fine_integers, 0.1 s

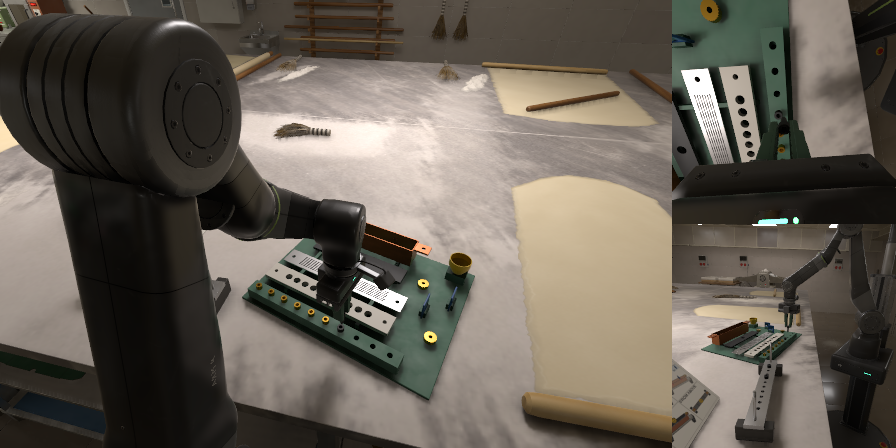R 170 -395 122, 0 0 -100, -21 98 0, 15. Base. Camera -112 -66 677, 53 -59 -61, -74 -67 0
16952,-39456,12163,3358,-31207,64,1468,0,0,0

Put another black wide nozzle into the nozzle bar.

21620,-36673,12777,3853,-31187,4,0,7,-8,-1
